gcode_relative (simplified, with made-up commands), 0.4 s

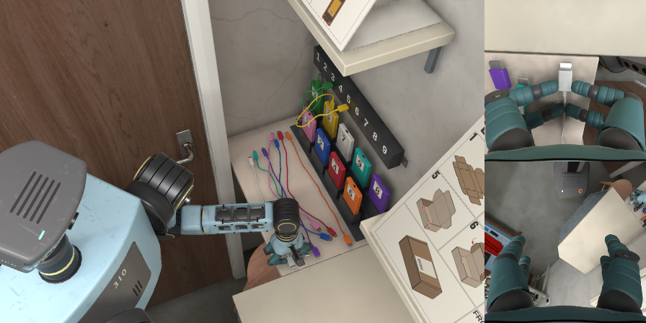R 330 -84 565, 0 0 -100, 0 100 0, 112, tips 19 -66 131, 19 66 131, -19 66 131, -19 -66 131. L 252 418 -8, 2 -1 -100, -63 -78 -1, 14, tips 19 14 108, 19 -16 108, -19 -8 108, -19 7 108. Base. Camera 502 -124 1240, -34 50 -80, 87 49 -6

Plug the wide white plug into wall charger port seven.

T1 G91 G1 X0.3 Y0.5 Z-0.1
T2 G91 G1 X0.0 Y0.0 Z0.0 A0.0 B0.0 C0.0 S0.0
T2 M100 (thumb) 0.0 -13.3 -11.3
T2 M100 (index) 0.0 20.5 -17.3
T2 M100 (middle) 0.0 15.0 -17.1
T2 M100 (ring) 0.0 -15.0 -17.1
